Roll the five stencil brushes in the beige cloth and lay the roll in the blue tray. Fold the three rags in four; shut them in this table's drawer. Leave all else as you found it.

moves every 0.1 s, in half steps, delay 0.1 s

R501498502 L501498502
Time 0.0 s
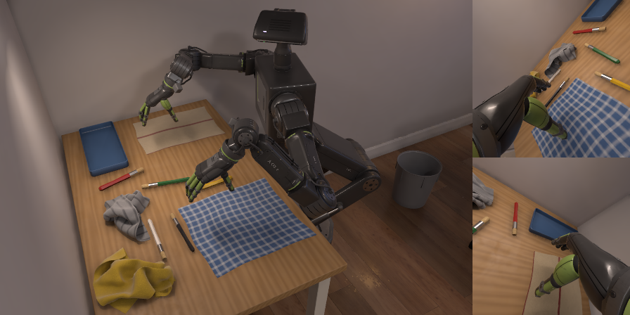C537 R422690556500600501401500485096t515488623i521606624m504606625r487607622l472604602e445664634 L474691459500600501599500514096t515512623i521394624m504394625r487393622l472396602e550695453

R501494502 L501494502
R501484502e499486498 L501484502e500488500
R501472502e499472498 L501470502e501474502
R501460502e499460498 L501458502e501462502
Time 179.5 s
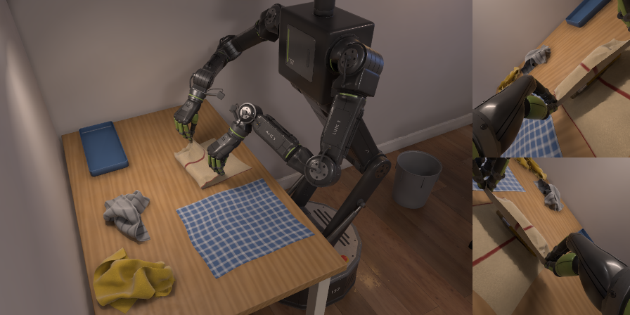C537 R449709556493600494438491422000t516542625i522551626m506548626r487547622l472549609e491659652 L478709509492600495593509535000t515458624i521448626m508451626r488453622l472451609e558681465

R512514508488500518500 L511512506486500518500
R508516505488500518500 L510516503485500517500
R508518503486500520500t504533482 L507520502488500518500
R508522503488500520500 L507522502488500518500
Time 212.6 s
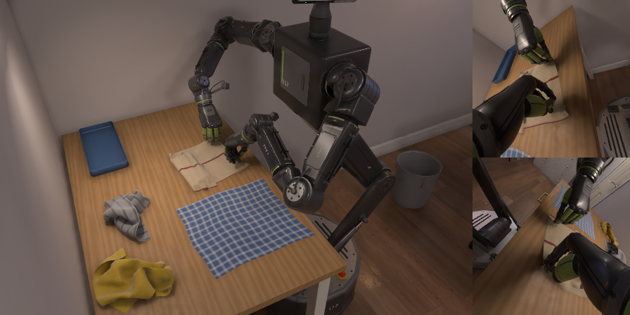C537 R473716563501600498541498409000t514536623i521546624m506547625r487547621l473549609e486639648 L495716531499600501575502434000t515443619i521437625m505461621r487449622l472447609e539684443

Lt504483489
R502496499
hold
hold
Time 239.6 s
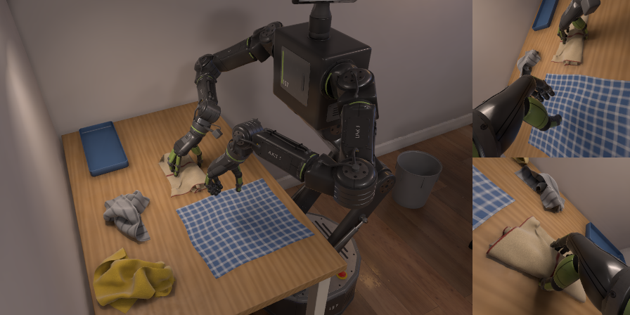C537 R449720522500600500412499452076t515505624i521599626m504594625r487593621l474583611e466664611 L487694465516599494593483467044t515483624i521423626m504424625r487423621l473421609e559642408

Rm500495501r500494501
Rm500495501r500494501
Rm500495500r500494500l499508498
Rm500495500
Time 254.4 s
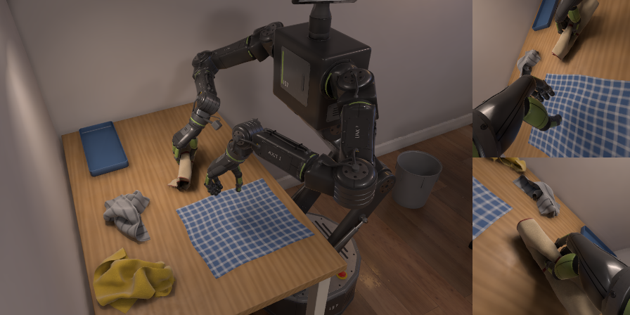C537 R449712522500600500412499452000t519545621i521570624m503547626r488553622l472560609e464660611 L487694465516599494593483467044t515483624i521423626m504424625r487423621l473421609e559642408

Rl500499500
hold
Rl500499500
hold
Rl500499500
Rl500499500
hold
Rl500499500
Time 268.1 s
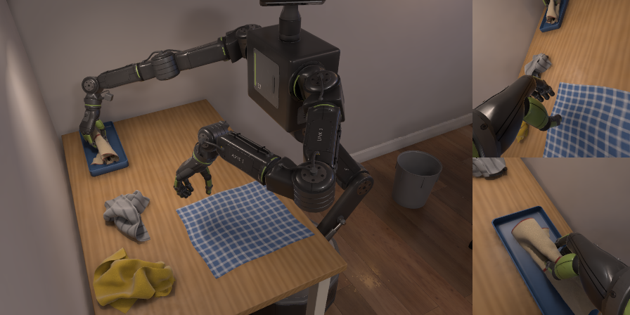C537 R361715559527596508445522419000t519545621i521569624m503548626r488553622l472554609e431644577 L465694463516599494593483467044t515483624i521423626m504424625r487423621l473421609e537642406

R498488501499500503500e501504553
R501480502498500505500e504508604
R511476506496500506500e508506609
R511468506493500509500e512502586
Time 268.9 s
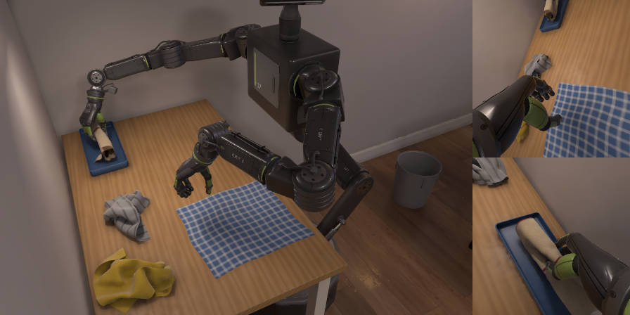C537 R362706560518598503444513418000t519545621i521569624m503547626r488553622l472554609e435644607 L465694463516599494593483467044t515483624i521423626m504424625r487423621l473421609e537642406

R518464508495500508500
R521464509492500507500
R523466510494500507500
R525470509494500507500
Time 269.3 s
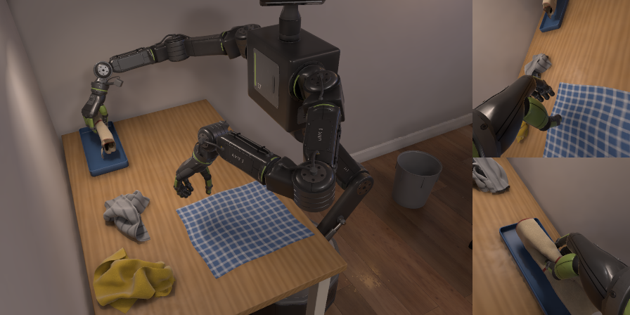C537 R366699561512599499443506418000t519545621i521569624m503547626r488553622l472554609e439642618 L465694463516599494593483467044t515483624i521423626m504424625r487423621l473421609e537642406

R525478509494500507500
R526484511497500508500
R528488512497500508500
R530488512496500506500
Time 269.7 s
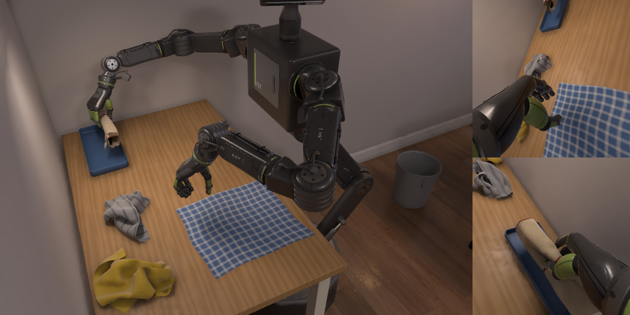C537 R371695564507600496443500418000t519545621i521569624m503547626r488553622l472554609e445641627 L465694463516599494593483467044t515483624i521423626m504424625r487423621l473421609e537642406

R528490511498500505500
R523492508498500505500
hold
hold
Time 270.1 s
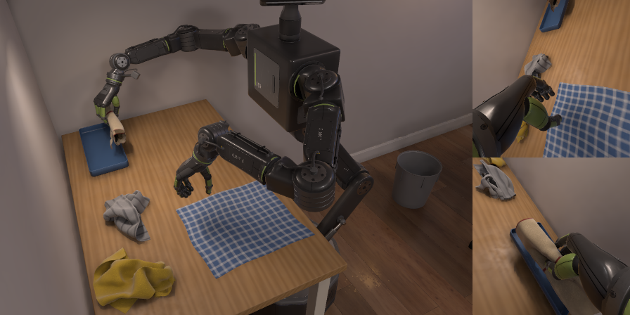C537 R375694566503600494443497418000t519545621i521569624m503547626r488553622l472554609e448640632 L465694463516599494593483467044t515483624i521423626m504424625r487423621l473421609e537642406

hold
hold
hold
hold
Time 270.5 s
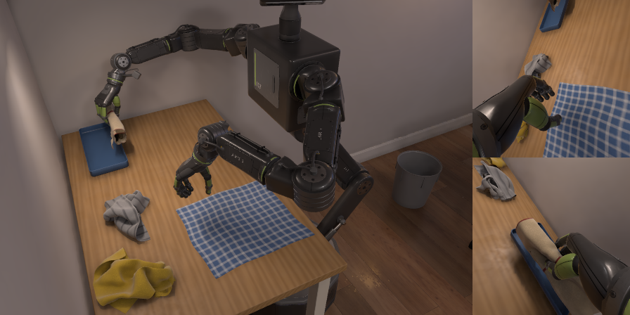C537 R375694566503600494443496418000t519545621i521569624m503547626r488553622l472554609e448640632 L465694463516599494593483467044t515483624i521423626m504424625r487423621l473421609e537642406

hold
R502500499
R499504498
R497506497
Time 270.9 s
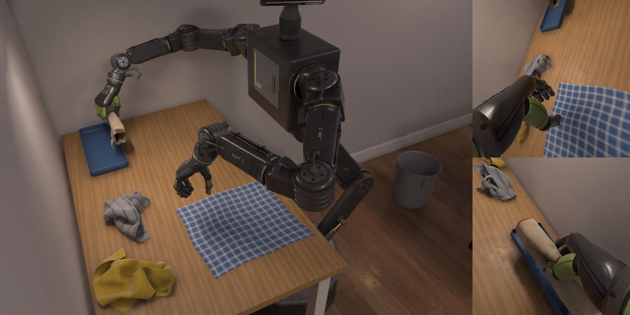C537 R375695566503600494443496418000t519545621i521569624m503547626r488553622l472554609e448640632 L465694463516599494593483467044t515483624i521423626m504424625r487423621l473421609e537642406

R497506497
R497508497
R497508497
R497506497
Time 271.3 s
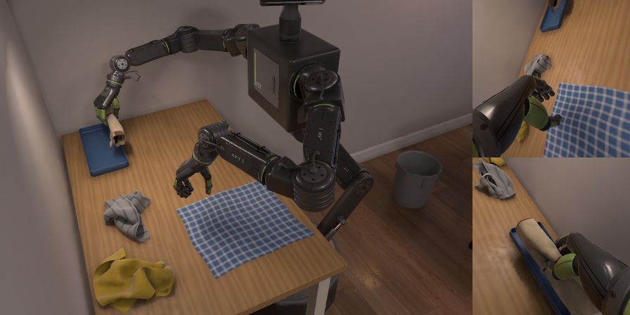C537 R374697565503600494443496418000t519545621i521569624m503547626r488553622l472554609e447642630 L465694463516599494593483467044t515483624i521423626m504424625r487423621l473421609e537642406

R499506496
R499506496
R497506497
R497506497
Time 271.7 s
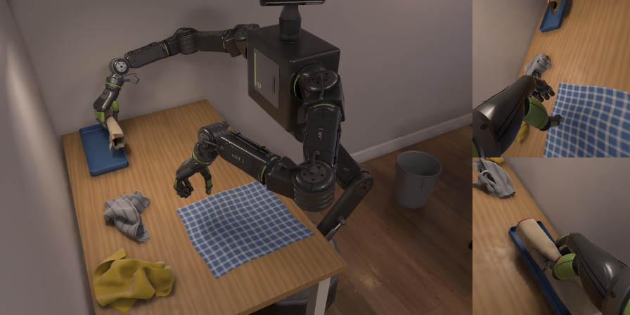C537 R373699565503600494443496418000t519545621i521569624m503547626r488553622l472554609e447642629 L465694463516599494593483467044t515483624i521423626m504424625r487423621l473421609e537642406

R497506497
R496506495
R496506495
R497506497
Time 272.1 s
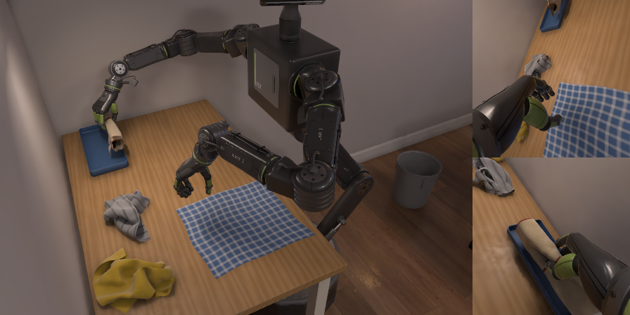C537 R371701564503600494443496418000t519545621i521569624m503547626r488553622l472554609e446644627 L465694463516599494593483467044t515483624i521423626m504424625r487423621l473421609e537642406

R497506497
R497506497
R497506497
R497506497
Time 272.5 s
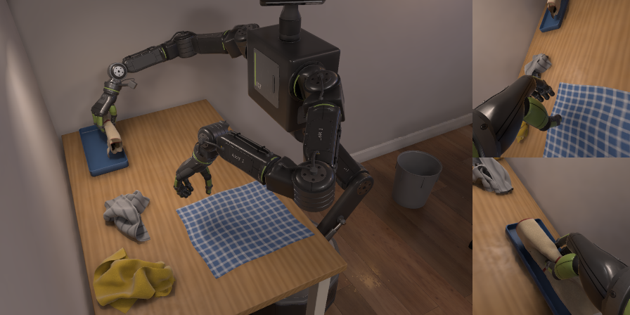C537 R370703563503600494443496418000t519545621i521569624m503547626r488553622l472554609e445645626 L465694463516599494593483467044t515483624i521423626m504424625r487423621l473421609e537642406

R497506497
R497506497
R496504495
R494504496502500499500
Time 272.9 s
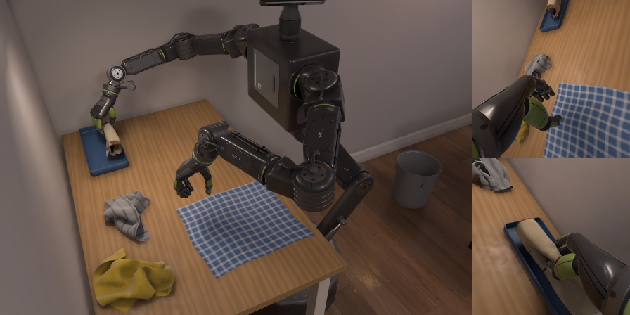C537 R369705563503600494443496418000t519545621i521569624m503547626r488553622l472554609e444646624 L465694463516599494593483467044t515483624i521423626m504424625r487423621l473421609e537642406

R494504496
R494504496501500497500
R496504495
R494502496501500497500
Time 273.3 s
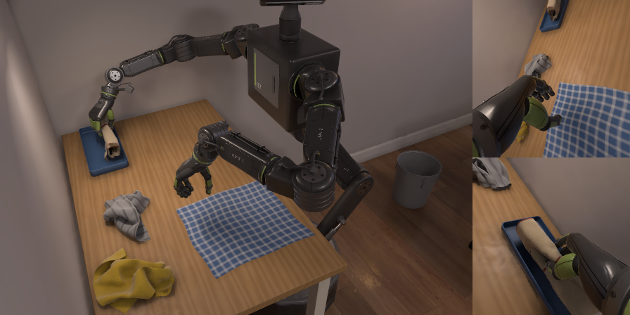C537 R367707562504600494443498418000t519545621i521569624m503547626r488553622l472554609e443647621 L465694463516599494593483467044t515483624i521423626m504424625r487423621l473421609e537642406

R494504496501500497500
R492504495500500496500
R492504497502500495500
R493502494503500497500
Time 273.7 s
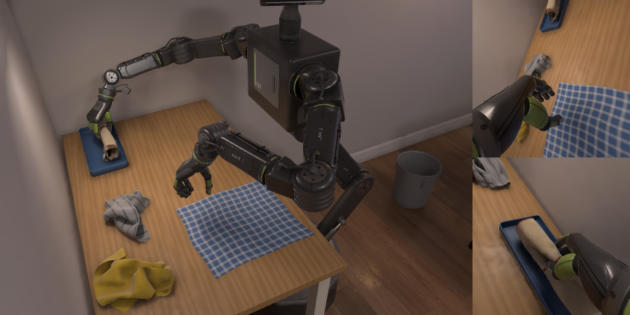C537 R366708561507600495443500418000t519545621i521569624m503547626r488553622l472554609e441648618 L465694463516599494593483467044t515483624i521423626m504424625r487423621l473421609e537642406

R494502496
R494502496502500499500
R494502496503500497500
R493502494504500499500
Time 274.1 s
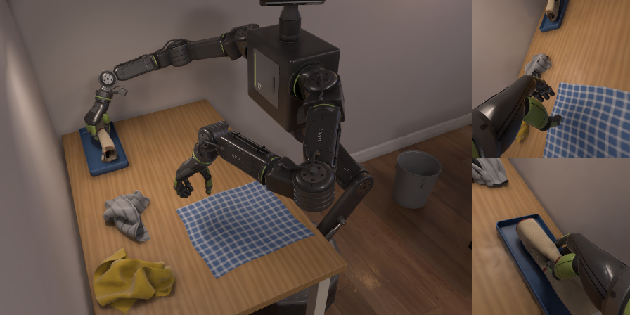C537 R363710560509600497443503418000t519545621i521569624m503547626r488553622l472554609e438648612 L465694463516599494593483467044t515483624i521423626m504424625r487423621l473421609e537642406

R493502494504500499500
R493502494504500499500
R493502494
R492502497503500501500
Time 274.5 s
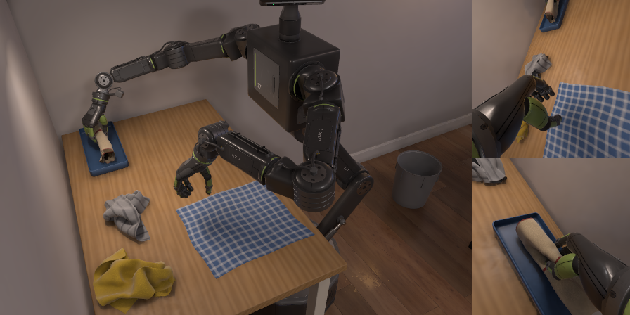C537 R362711559511599499443505418000t519545621i521569624m503547626r488553622l472554609e437648609 L465694463516599494593483467044t515483624i521423626m504424625r487423621l473421609e537642406

R494502496504500500500
R494504496
R496504495
R497504497
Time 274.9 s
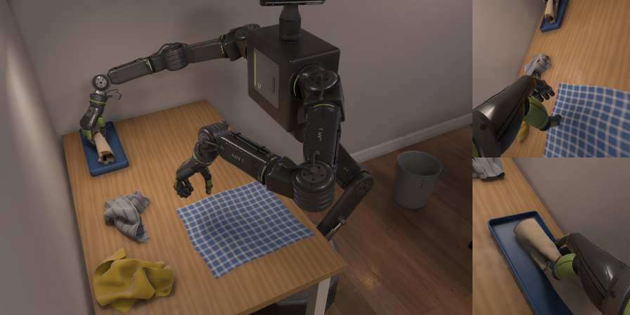C537 R360712559511599501443507418000t519545621i521569624m503547626r488553622l472554609e436649605 L465694463516599494593483467044t515483624i521423626m504424625r487423621l473421609e537642406

R499506498
R499508498
R499506498
R502504499
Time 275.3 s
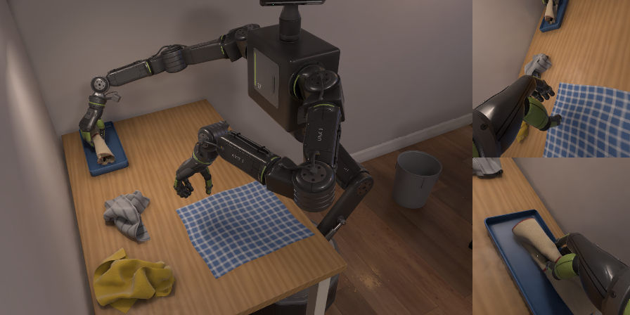C537 R359715558511599501443507418000t519545621i521569624m503547626r488553622l472554609e435650601 L465694463516599494593483467044t515483624i521423626m504424625r487423621l473421609e537642406

R502502499
hold
R502500499
hold
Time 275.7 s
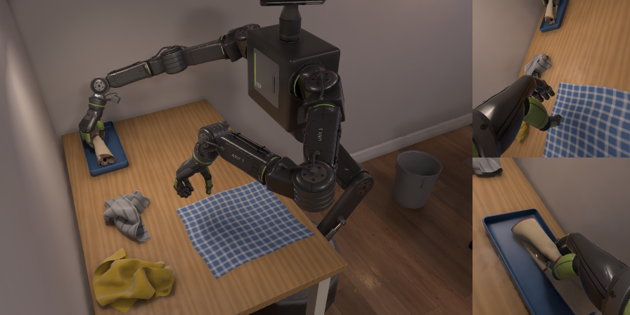C537 R359715558511599501443507418000t519545621i521569624m503547626r488553622l472554609e435650601 L465694463516599494593483467044t515483624i521423626m504424625r487423621l473421609e537642406

hold
hold
hold
hold
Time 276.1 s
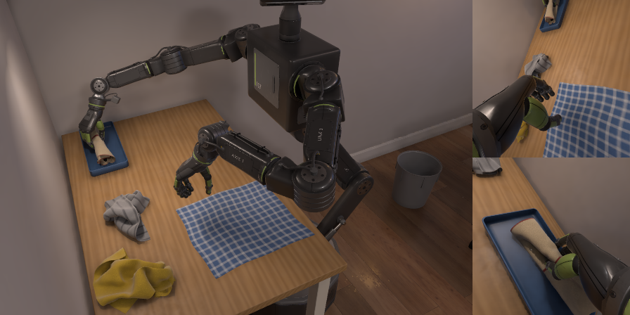C537 R358715558511599501443507418000t519545621i521569624m503547626r488553622l472554609e435650601 L465694463516599494593483467044t515483624i521423626m504424625r487423621l473421609e537642406

hold
hold
hold
hold
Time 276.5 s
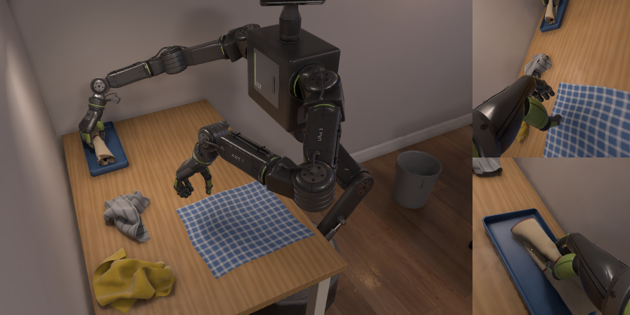C537 R358715558511599501443507418000t519545621i521569624m503547626r488553622l472554609e435650601 L465694463516599494593483467044t515483624i521423626m504424625r487423621l473421609e537642406

Rt498507497
Rt497501499i500500501m501499498r500504500l500504500
Rt496486503i500504501m500514501r499514501l499511501
Rt496474504i500507502m499527502r500523500l500521501
Rt497472504i500507501m500525501r500518500
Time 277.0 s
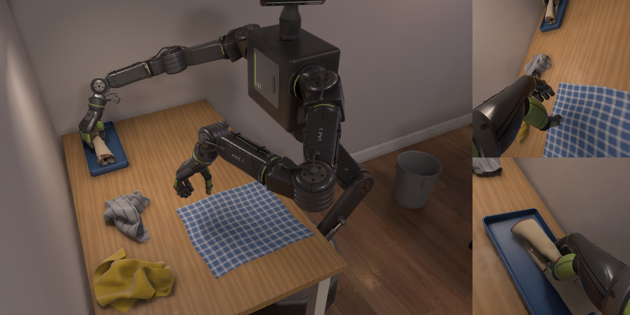C537 R358715558511599501443507418002t518543621i521571625m503550625r487558622l472558610e435650601 L465694463516599494593483467044t515483624i521423626m504424625r487423621l473421609e537642406

Rt499481501m501515498r501511499l501510500
Rt500492500m502508498r500505499l501507499
Rm501504499
Rl500504499
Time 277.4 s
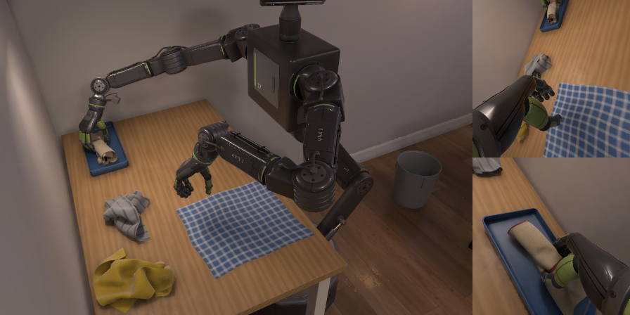C537 R358716558511599501443507418045t515516624i521578626m504576625r488577621l472577610e435650601 L465694463516599494593483467044t515483624i521423626m504424625r487423621l473421609e537642406

hold
hold
hold
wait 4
R503496501
